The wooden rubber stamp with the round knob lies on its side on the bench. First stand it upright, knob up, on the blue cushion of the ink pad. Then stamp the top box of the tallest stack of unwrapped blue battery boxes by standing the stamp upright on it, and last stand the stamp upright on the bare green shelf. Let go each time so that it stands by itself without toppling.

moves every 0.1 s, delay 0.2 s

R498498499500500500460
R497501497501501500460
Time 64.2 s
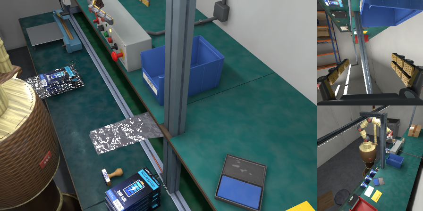C545 R480604450570519432571490570132e379529430

R495504495503502500460
R491511490505504501500
R487518484508506503500
R484524480511509503460
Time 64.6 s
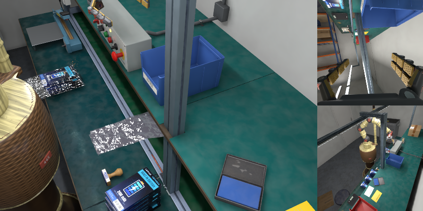C545 R479606448569521431572488568132e378529430

R481529477514511503460
R480532476515511504460
R480532477514512504460
R480533479514512504460
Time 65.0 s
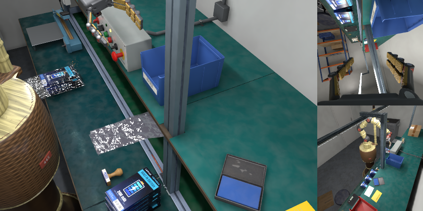C545 R472618439558536427581481555104e377529427

R481534480514512504460
R482534480514512504500
R484535482514512504500
R485536483514512504500
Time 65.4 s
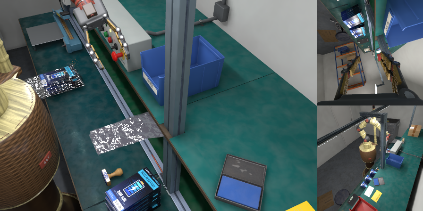C545 R464634430542554427591476535067e377530424

R485538484514512504500
R486539485514513504500
R487539486513513503500
R488539487513512503500
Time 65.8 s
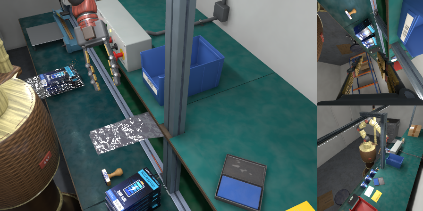C545 R458651423525571434597477512050e378531422

R488540488513512503500
R489541489513513503500
R490541490513513503500
R490543491513513502500
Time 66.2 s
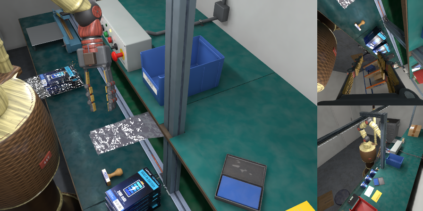C545 R453669418509583446598482488050e383534422

R491543492512514502500
R492543493512514502500
R493544494512514501500
R495545494511514501500
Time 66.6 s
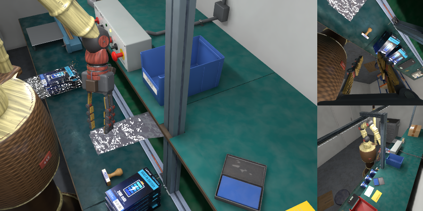C545 R450689414495592462593490465050e393540421

R498545495510514501500
R502546497510515500500
R505546499509516499500
R511545500508517499500
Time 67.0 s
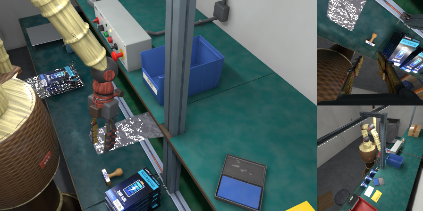C545 R449710412486597479583500444050e407549419

R516545501507517498500
R519542502506515498500
R518536502505513498500
R516526502504511498500
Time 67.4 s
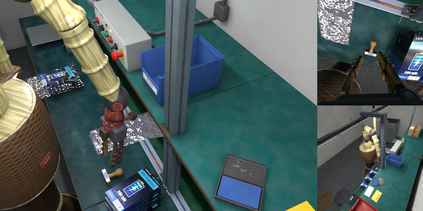C545 R455731412482598494566507425050e423564414

R510516501503507498500
R505507500501504498500
hold
hold
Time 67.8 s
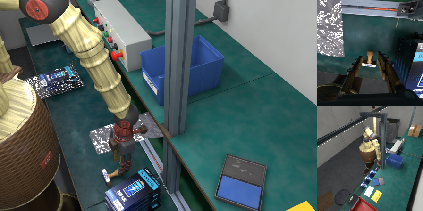C545 R461742413483599502555511417050e432576412

R499498500
hold
hold
hold
R498497499
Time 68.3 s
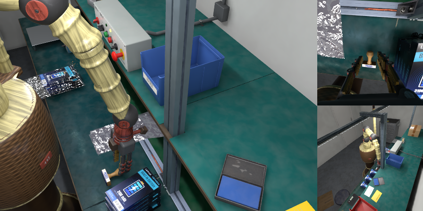C545 R461742413484599501554510417050e432577412

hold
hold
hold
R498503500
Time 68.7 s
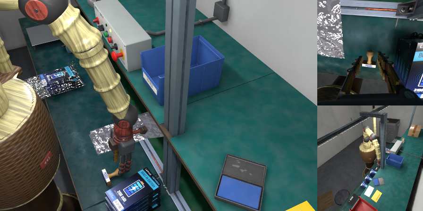C545 R461742413484599501554510417050e432576411

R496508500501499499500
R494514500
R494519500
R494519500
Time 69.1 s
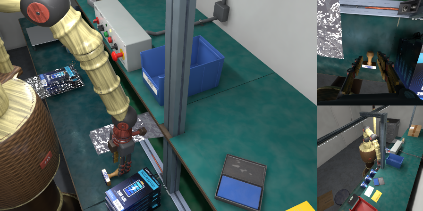C545 R460745413485599502555510417050e433578411

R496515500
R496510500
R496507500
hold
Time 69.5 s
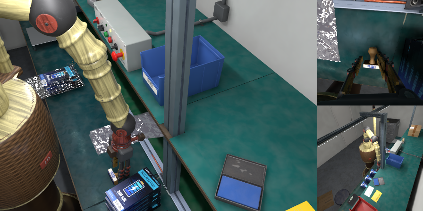C545 R459753413485599502555510417050e435584411

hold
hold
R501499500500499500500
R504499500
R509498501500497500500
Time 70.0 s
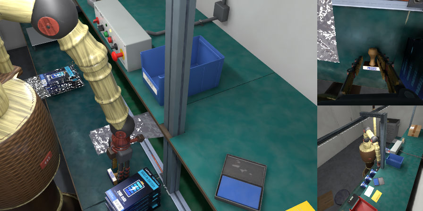C545 R458754414485599502555510417050e436586412

R511498502500496500500
R510498502
R506498501501498500500
R502498500
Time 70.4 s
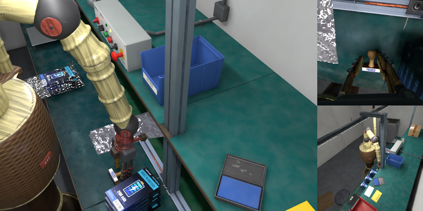C545 R462754414485599501558510419050e438587412

R500498500500500500500
hold
hold
R501499500500500500465
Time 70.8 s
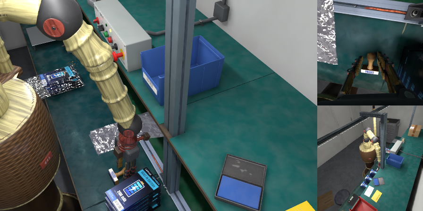C545 R464754415484599502560511421050e438587413

R503499500
hold
hold
R499498499
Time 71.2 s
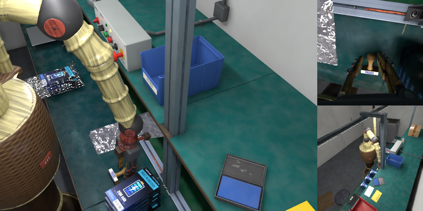C545 R465754415484599501560511420050e439588413

hold
hold
hold
hold
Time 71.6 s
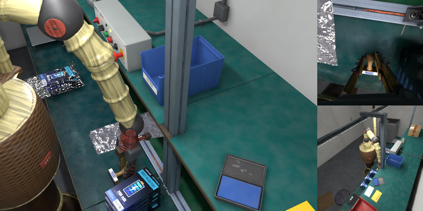C545 R465754415484599501560511420029e439588413

hold
R499495500
R497490500e494496499
R493481498502500499500e487489497
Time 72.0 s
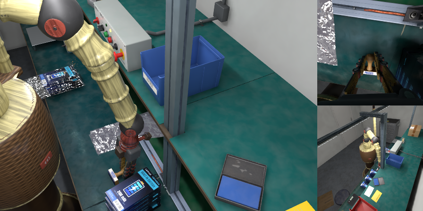C545 R465754415484599501560511420028e439588413

R490472497503500499500
R487461494505500498500
R484455492507500498500
R488449487508500497500
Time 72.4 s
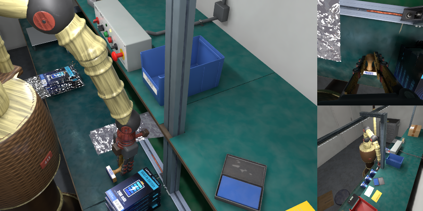C545 R463747414486599504560512421027e433581411

R493448483508500496500
R500448480508500495500
R507449479508500495500
R514451477508499494500e473478486
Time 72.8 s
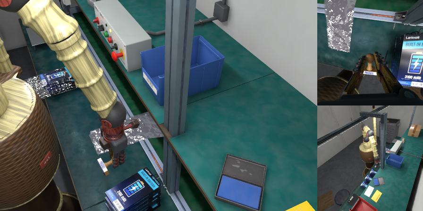C545 R458726409492599515561516422027e418563404

R519453475508499492500e475483487
R522454474509499491500e480486488
R524454474509499491500e486489488
R526456473508499491500
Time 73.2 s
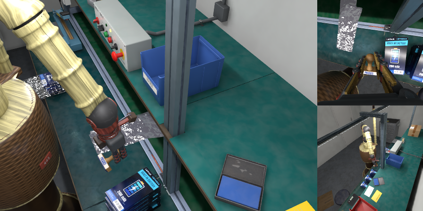C545 R464705400503596526563519425027e404552398

R527457473508499490500
R528458473508499489500
R529459473508499488500
R530459472508499488500
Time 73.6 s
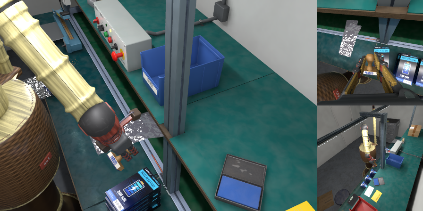C545 R475686388516591538567519428027e398548393

R530460472509499488500
R531461472509499487500
R532462472509499486500
R534464473509499486500
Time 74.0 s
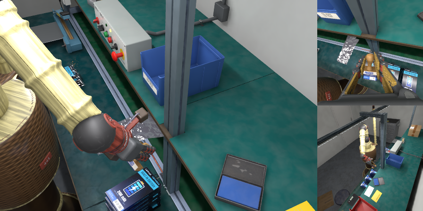C545 R489669376531581550571515431027e399547387

R536466473509499486500
R538470474510499485500
R540474474510499484500
R542480474510499483500
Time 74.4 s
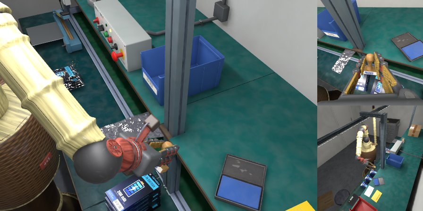C545 R504653364545566560575509434027e404551377

R544486476511499483500
R544494478511500483500
R543500480510500483500
R540505482509500485500
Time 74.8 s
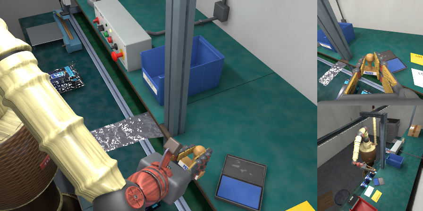C545 R523645352555544571578501438027e416562364

R535508485508501486500
R526507490506502489500
R515505495504502493500
R506501500502501497500
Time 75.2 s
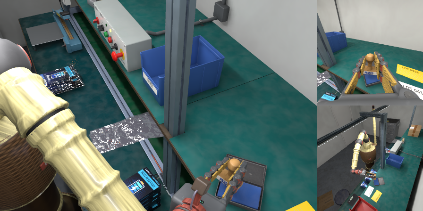C545 R541646343561521576579492439027e428582353

Re503523500
Re501521501
Re502518500
Re502518500
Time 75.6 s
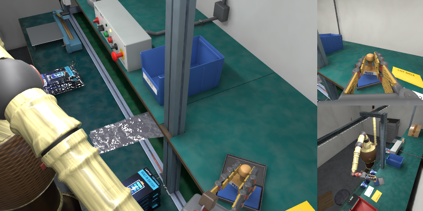C545 R545648341564514576577489437027e431588351

Re502517500
R500499503
hold
R499498503
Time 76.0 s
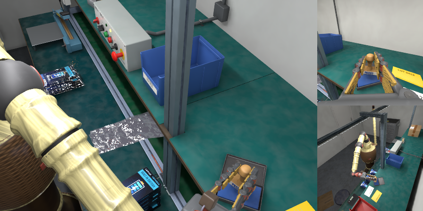C545 R546648341564514576577490437027e431589351

hold
hold
R499502501
R500505501
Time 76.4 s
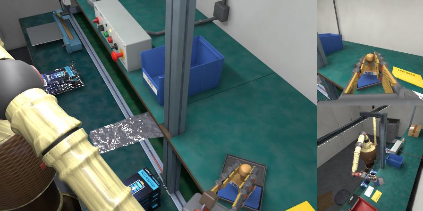C545 R546648342564514576577489437027e431589351

R500509500
R501510500
R500509500
R499506501
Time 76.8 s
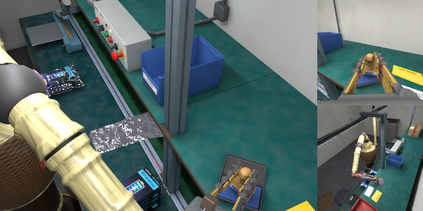C545 R546652341563514576577490437027e432591350

R499503502
R499502502
R499500502500500500500
hold
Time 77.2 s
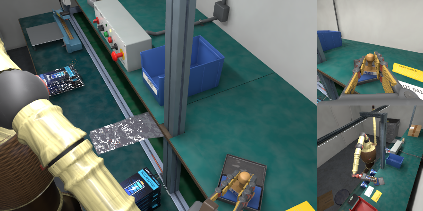C545 R546655341564514576577490437027e432594350

hold
R499500502
R499501502
hold
hold
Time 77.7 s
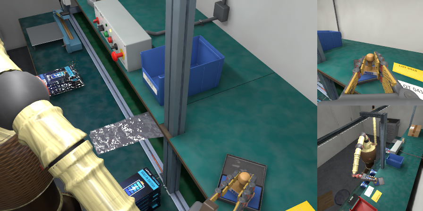C545 R546655341564514576577490437027e433594349

R499501502500500500530
hold
hold
hold
hold
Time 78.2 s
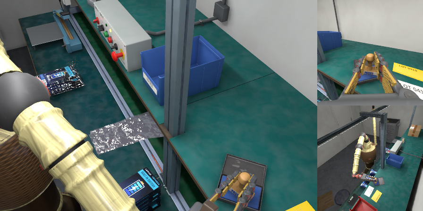C545 R547656341564513576577490437027e433595349

R499499502499500500500
hold
hold
hold
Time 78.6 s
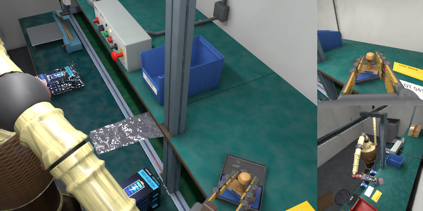C545 R547657341564514576577490437044e433595349

hold
R498497501499500501500
R497495499499501503500
R495492497497503507500
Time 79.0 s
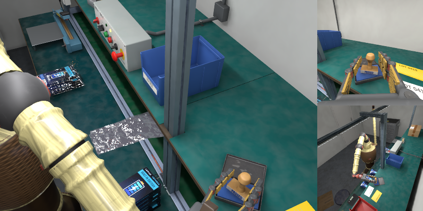C545 R546656341564514576577490437057e433595349

R493489496495505512500
R492485495494506514500
R491485497494507516500
R493486498493507516500
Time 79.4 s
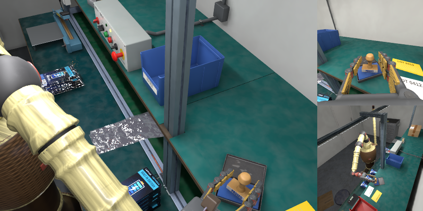C545 R545653339565526571574497433057e430587351

R496486500492508516500
R498487501492509516500
R498488503492509515500
R498489504492510514500
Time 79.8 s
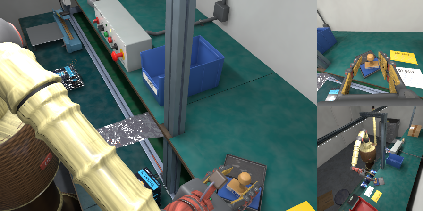C545 R542648338564548560565507424057e425571357

R499490504491511514500
R500491505491511513500
R501492507491511512500
R501493507491512512500
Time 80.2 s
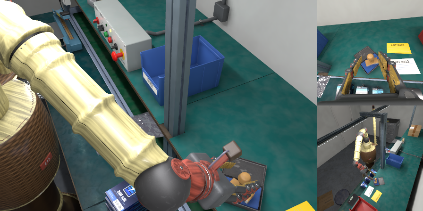C545 R542644339560568543550509414057e422558366

R500494508491513512500
R499495508490513511500
R499497508490513510500
R500498508490513508500
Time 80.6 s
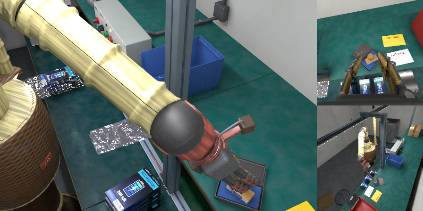C545 R543642341552582522532505405057e421549375

R500500507490513507500
R499501506492511505500
R499502504494508503500
R498501502496505502500
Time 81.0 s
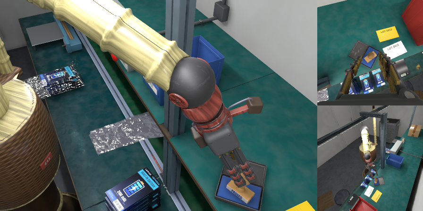C545 R543642344545589500513493401057e421543384

hold
hold
hold
hold
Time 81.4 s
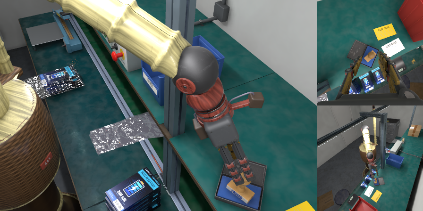C545 R543643345542590493507489401057e422542387

hold
R498498498
R497498497
hold
hold
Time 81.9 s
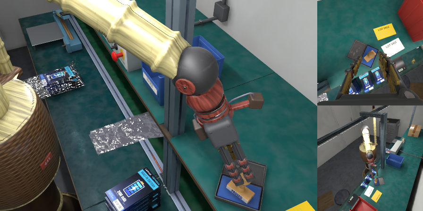C545 R543643345542590493507489401057e422542387

hold
R500502499
R501507498
R503513496
R505517496
